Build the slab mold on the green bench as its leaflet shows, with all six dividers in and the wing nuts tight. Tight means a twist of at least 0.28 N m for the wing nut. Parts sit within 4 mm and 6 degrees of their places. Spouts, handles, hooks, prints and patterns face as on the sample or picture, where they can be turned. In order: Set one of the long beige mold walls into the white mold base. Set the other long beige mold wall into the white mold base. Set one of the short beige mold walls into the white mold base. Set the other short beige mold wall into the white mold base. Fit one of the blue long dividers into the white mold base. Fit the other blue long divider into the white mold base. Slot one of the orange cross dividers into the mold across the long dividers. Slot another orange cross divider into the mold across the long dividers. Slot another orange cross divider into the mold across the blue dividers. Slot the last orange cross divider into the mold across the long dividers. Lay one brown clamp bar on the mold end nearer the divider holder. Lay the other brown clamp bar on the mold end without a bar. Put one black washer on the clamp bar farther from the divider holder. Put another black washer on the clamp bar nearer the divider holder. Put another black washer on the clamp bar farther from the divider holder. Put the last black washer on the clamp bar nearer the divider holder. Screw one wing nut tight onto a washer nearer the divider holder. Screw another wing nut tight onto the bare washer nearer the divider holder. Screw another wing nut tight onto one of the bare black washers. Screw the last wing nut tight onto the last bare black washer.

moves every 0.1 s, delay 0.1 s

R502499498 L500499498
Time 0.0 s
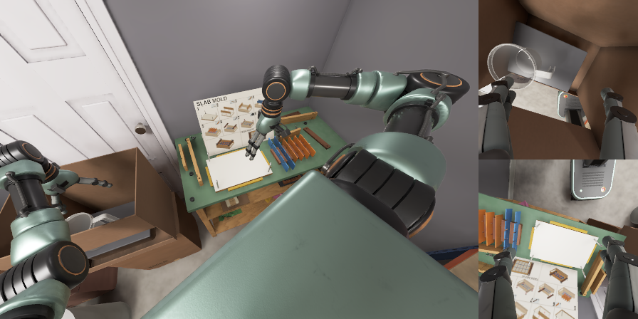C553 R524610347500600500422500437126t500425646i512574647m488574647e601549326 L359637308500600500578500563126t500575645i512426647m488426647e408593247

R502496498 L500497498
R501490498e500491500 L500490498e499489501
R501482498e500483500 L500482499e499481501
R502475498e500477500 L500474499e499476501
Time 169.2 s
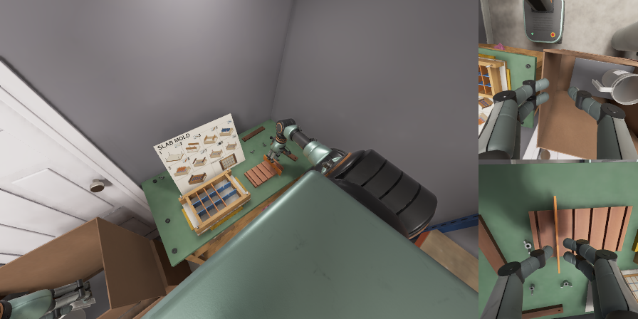C553 R551685387493600495418491443015t500484645i512515646m488515647e577605317 L395635235511599508424513436028t500523645i512478646m488478646e398594153

R499519498
R499520499
R500517499
R500511499
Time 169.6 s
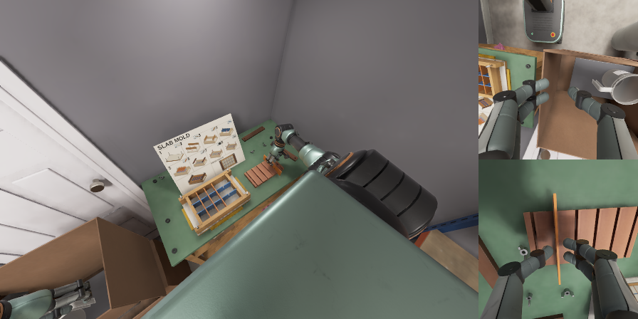C553 R550693387493600494418491443015t500484645i512515646m488515647e573608317 L395635235510599508424513436028t500523645i512478646m488478646e398594153

R500505499
hold
hold
hold
Rt500504500i500496500m500496500
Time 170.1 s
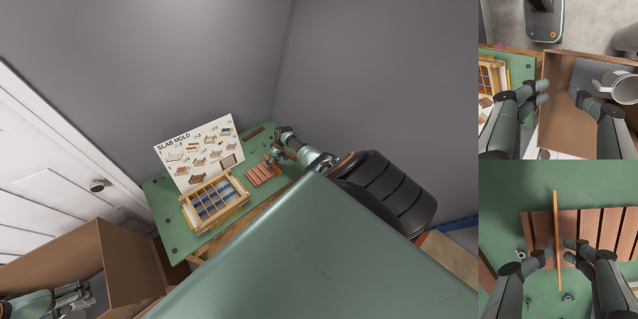C553 R550695387493600495419491443015t500484645i512515646m488515647e570609317 L395635235511599508424513436028t500523645i512478646m488478646e398594153

R501499499m500495500
Rt500505500i500496500m500495500
Rt500505500i500495500m500495500
Rt500504500m500495500
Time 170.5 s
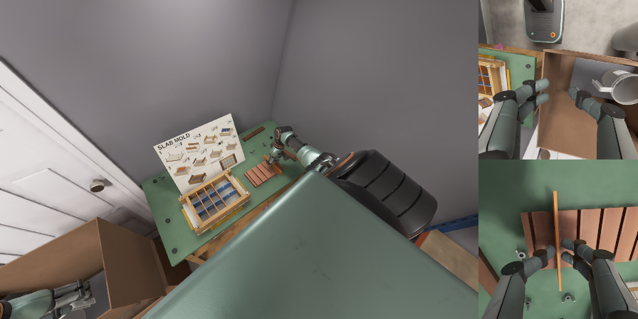C553 R550695387493600495418491443006t500488645i512512646m488511647e570609317 L395635235511599508424513436028t500523645i512478646m488478646e398594153

Rt500505500i500495500m500495500
Rt500499500i500495500m500499500
Rt500501499i500499499m500498499
Rt500507497i500496498m500494497
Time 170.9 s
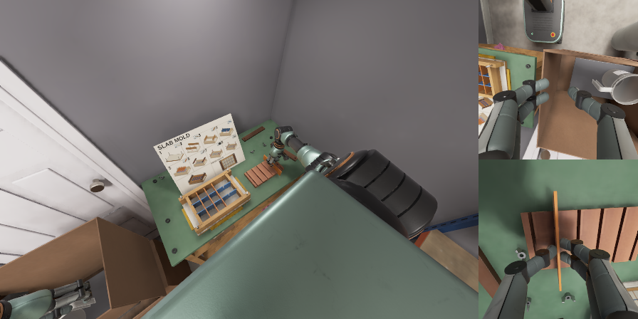C553 R550695387493600495418491443002t500490646i512508647m488508647e570608317 L395635235511599508424513436028t500523645i512478646m488478646e398594153

Rt500514494i500493496m500491496
R500499499t500516492i500490495m500489495
R500497499i500489495m500488495
R500487499t500514493
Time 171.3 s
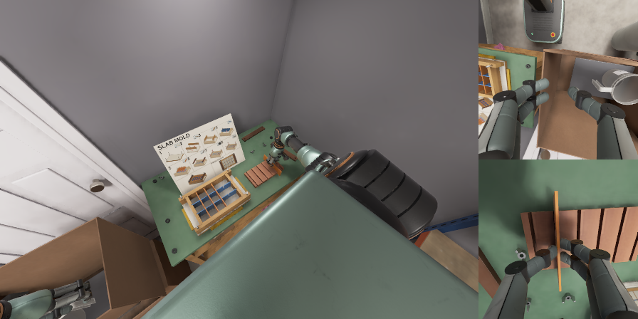C553 R550695387493600495418491443000t500492645i512508646m488507647e570608317 L395635235511599508424513436028t500523645i512478646m488478646e398594153

R501475499
R501461499
R499452498
R493448495
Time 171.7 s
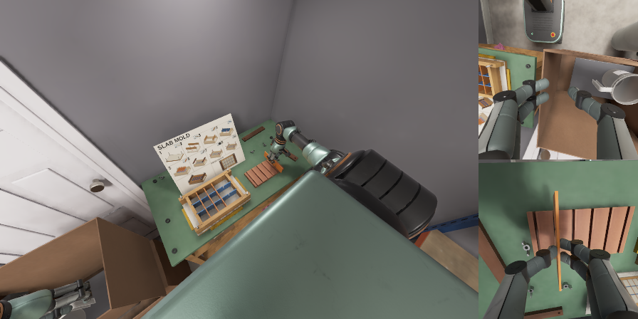C553 R550684387493600495418491443000t500492645i512508646m488507647e576606316 L395635235511599508424513436028t500523645i512478646m488478646e398594153

R485453489
R472467480
R461482472
R454494468500499500500
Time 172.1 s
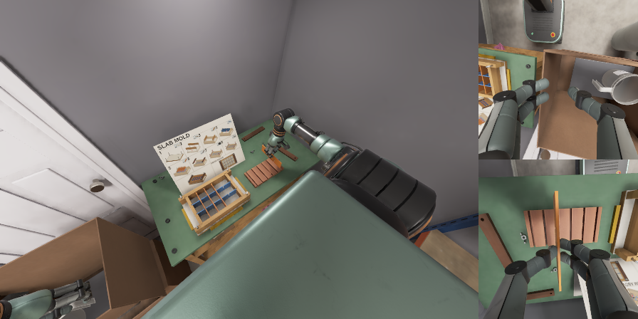C553 R542668381493600495418492443000t500492645i512508646m488507647e585600316 L395635235510599508424513436028t500523645i512478646m488478646e398594153

R453498467
R454500468
R454500468
R453500468499499500500
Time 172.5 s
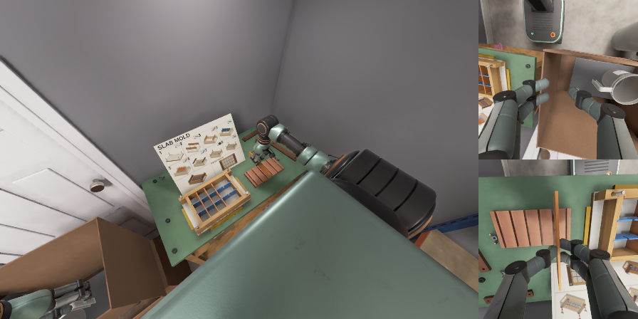C553 R523667368494600495419492442000t500492645i512508646m488507647e579609310 L395635235511599508424513436028t500523645i512478646m488478646e399594153

R453500467
R454500468500499500500
R453499467500499500500
R454499468
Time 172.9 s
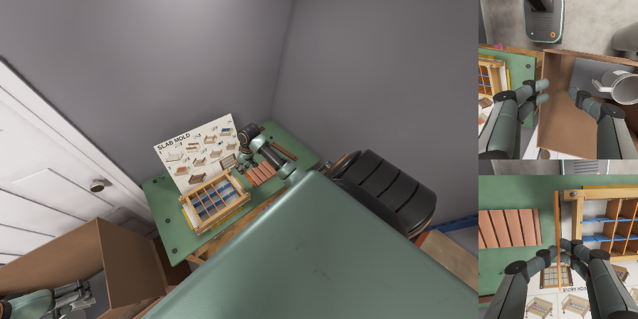C553 R503668355494600495420492441000t500492645i512508646m488507647e562621301 L395635235510599508424513436028t500523645i512478646m488478646e399594153

R455501469500499500500
R462510473
R470519478
R484523487
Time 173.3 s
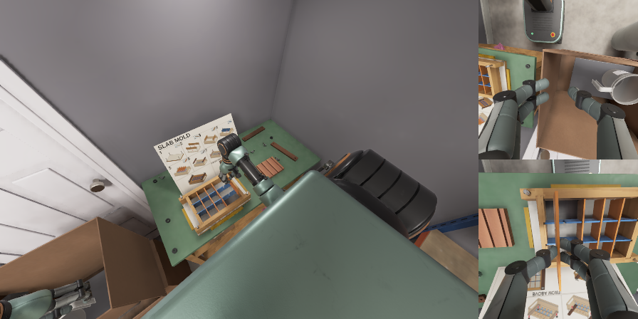C553 R486670344494600495420492440000t500492645i512508646m488507647e541628289 L395635235511599508424513436028t500523645i512478646m488478646e399594153

R494521494
R501512499
R502505500
hold
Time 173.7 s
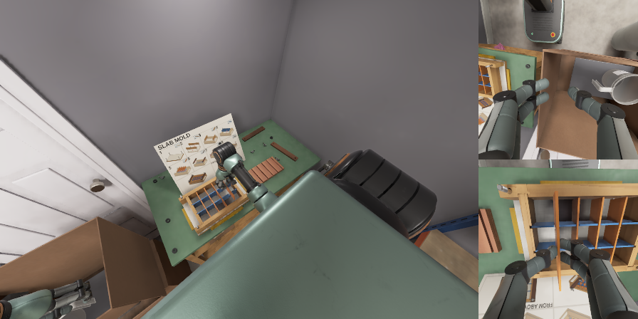C553 R483677341494600495420492440000t500492645i512508646m488507647e536629283 L395635235511599508424513436028t500523645i512478646m488478646e399594153

R501499500
hold
hold
hold
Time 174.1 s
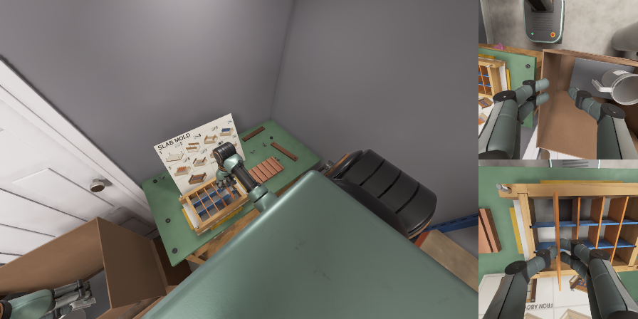C553 R483677341494600495420492440000t500492645i512508646m488507647e536629283 L395635235511599508424513436028t500523645i512478646m488478646e399594153

hold
R501499501
hold
R501499500
hold
R502500499
R502502499499500502500
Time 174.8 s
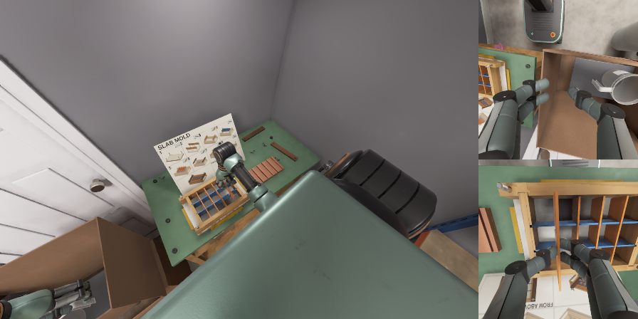C553 R483677342494600495420492440000t500492645i512508646m488507647e536629284 L395635235511599508424513436028t500523645i512478646m488478646e399594153

R502503499499501502500
R502504499
R501504499
R501505499
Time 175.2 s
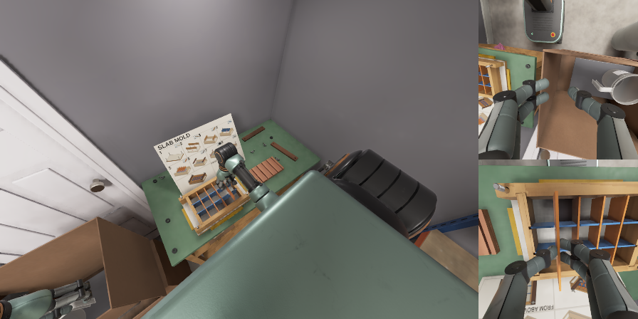C553 R483679341493600494420490441000t500492645i512508646m488507647e537629284 L395635235511599508424513436028t500523645i512478646m488478646e399594153

R501503500
R501501500
hold
hold
R501504500
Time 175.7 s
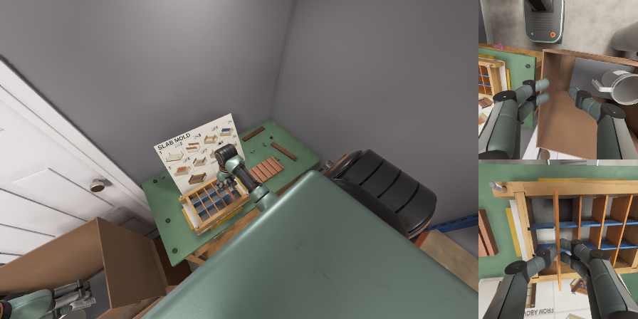C553 R483680341493600494420490441000t500492645i512508646m488507647e538629284 L395635235511599508424513436028t500523645i512478646m488478646e399594153

R501509499
R501512499
R501512499
R501512500
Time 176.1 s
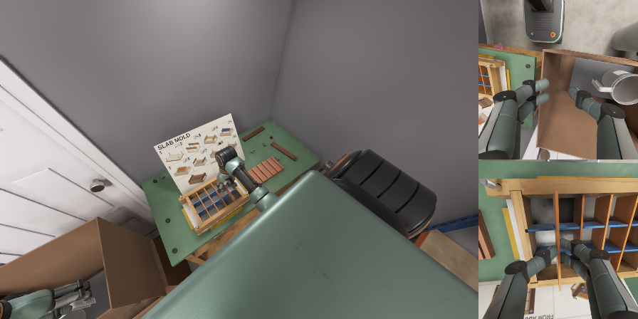C553 R483684341493600494420490441000t500492645i512508646m488507647e538629283 L395635235511599508424513436028t500523645i512478646m488478646e399594153

R501512500
R501512500500500501500
R501511500
R502509500
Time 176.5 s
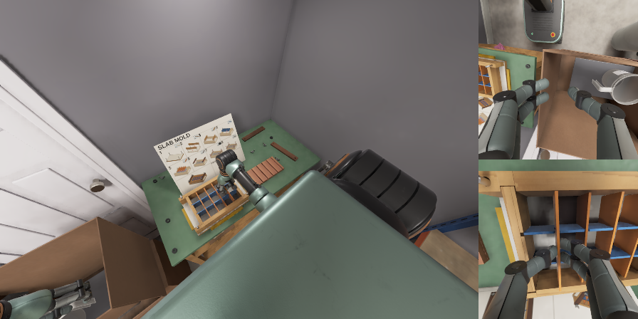C553 R483689341492599494420490441000t500492645i512508646m488507647e537629283 L395635235511599508424513436028t500523645i512478646m488478646e399594153

R502506500
R501503500
R501501499
hold
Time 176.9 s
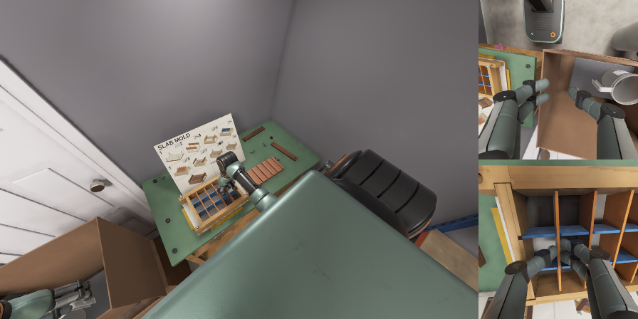C553 R483692341492599494420490441000t500492645i512508646m488507647e538629283 L395635235511599508424513436028t500523645i512478646m488478646e399594153

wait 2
R501499500t500510496i500492497m500491496
R501498500t500503499i500497499m500497499
Rt500499500i500501500m500501500
R501495500t500498500i500502500m500502500
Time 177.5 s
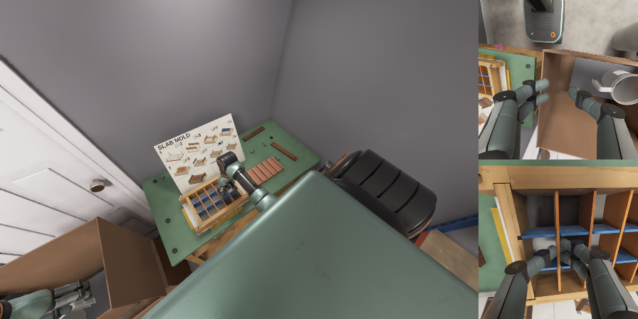C553 R483692341492599494420490441000t500491645i512508646m488508647e538629283 L395635235511599508424513436028t500523645i512478646m488478646e399594153

R501485500t500497500i500503500m500503500
R505476501t500496500i500504500m500504500
R519475509501500500500t500488500i500512500m500512500
R536482517501500499500t500481500i500519500m500520500
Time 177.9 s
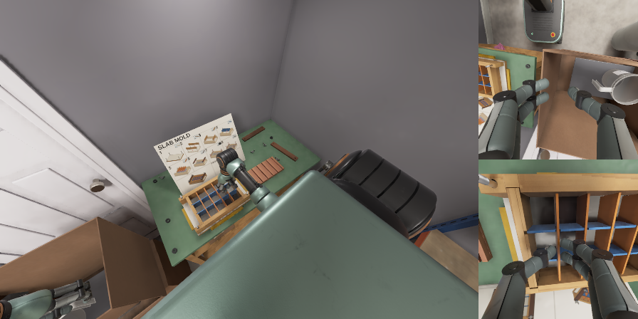C553 R484685342492599494420490441007t500487646i512512646m488511647e538629283 L395635235511599508424513436028t500523645i512478646m488478646e399594153

R549493524t500483500i500517500
R552501526500500499500
R554504528501500499500
R554505527501500499500
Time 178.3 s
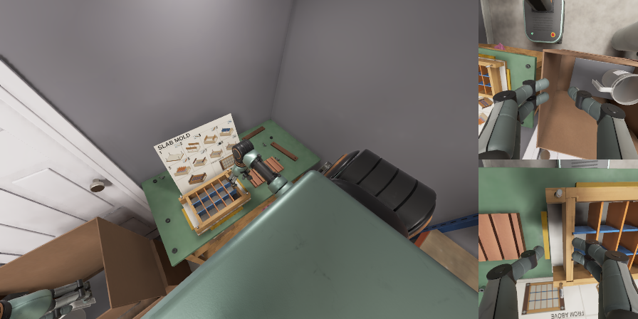C553 R502683352493600495420492441043t500469646i512529647m488529647e554626291 L395635235511599508424513436028t500523645i512478646m488478646e398594153

R553505526501500499500i500501500
R553505526501500499500
R553505527501500499500
R552505526501500499500
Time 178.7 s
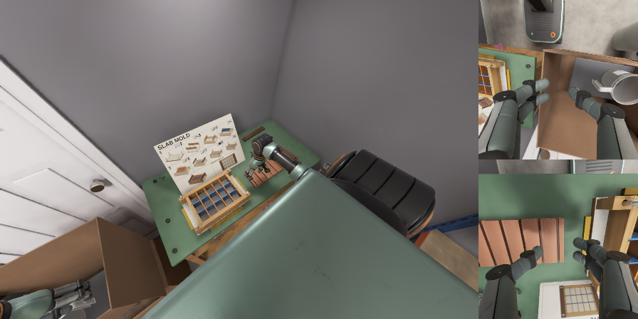C553 R524685363495600496420493441045t500469646i512530647m488530647e572618300 L395635235511599508424513436028t500523645i512478646m488478646e399594153

R552504526501500499500
R554504527501500498500
R552504526
R552504526502500499500
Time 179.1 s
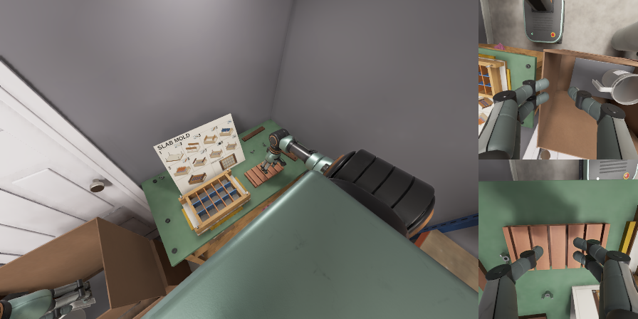C553 R546688374497600497420495441045t500469646i512530647m488530647e583609307 L395635235511599508424513436028t500523645i512478646m488478646e398594153

R550504525502500499500
R548504523
R538503518501500499500
R526502512
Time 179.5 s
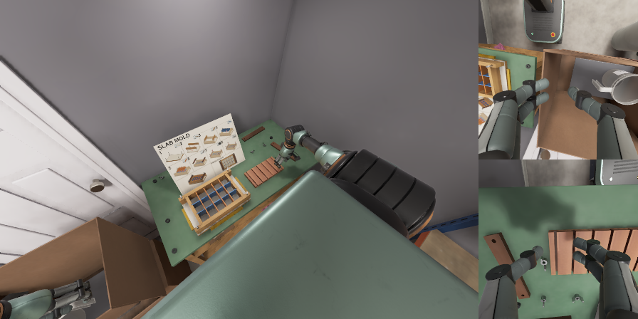C553 R566690384497600499420497441045t500469646i512530647m488530647e585603312 L395635235511599508424513436028t500523645i512478646m488478646e398594153

R512500506
hold
hold
R500499498500500499500
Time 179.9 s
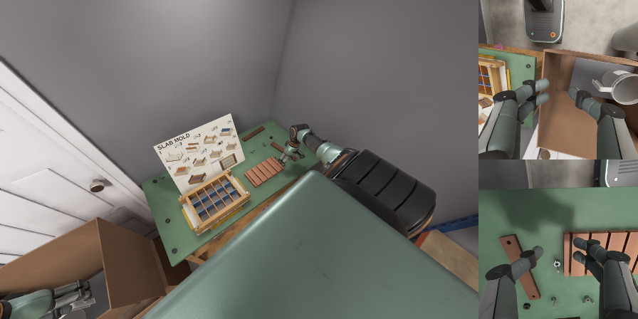C553 R570690387498600499420498441045t500469646i512530647m488530647e585602315 L395635235510599508424513436028t500523645i512478646m488478646e398594153

hold
hold
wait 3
R499499498
hold
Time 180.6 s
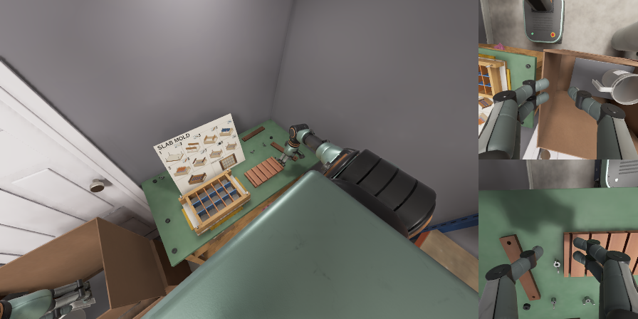C553 R570690387499600499420498441045t500469646i512530647m488530647e584602315 L395635235510599508424513436028t500523645i512478646m488478646e398594153

hold
hold
B500496502
B500485508
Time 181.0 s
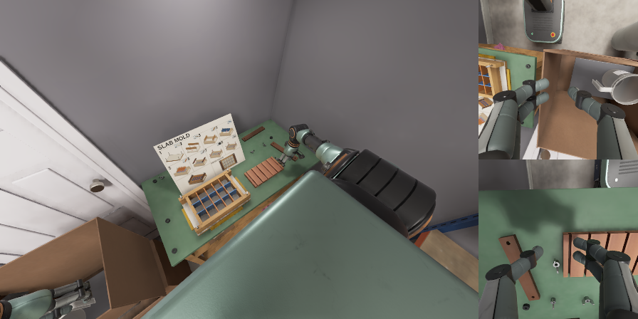C553 R570690386499600499420498441045t500469646i512530647m488530647e584602315 L395635235511599508424513436028t500523645i512478646m488478646e398594153

R501500500 B499468516
B499454523
B499444528
B500441530
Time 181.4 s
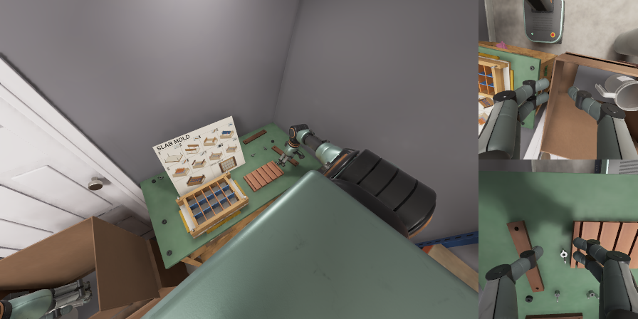C553 R572690388499600499420499441045t500469646i512530647m488530647e585602314 L396636236511599509424514436028t500523645i512478646m488478646e398595154

B500443529
B500452525
B499465519
B499482511
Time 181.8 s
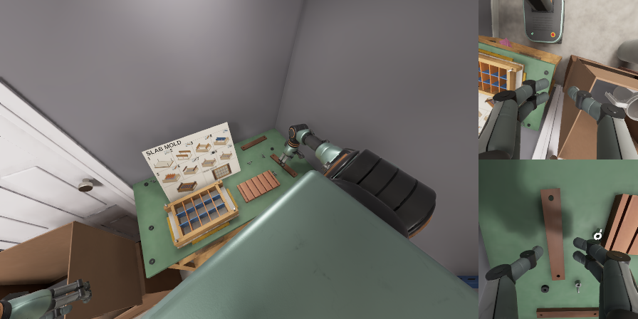C553 R569691386498600498420497441045t500469646i512530647m488530647e581602311 L394634235510599508424513436028t500523645i512478646m488478646e394594151

hold
hold
hold
hold
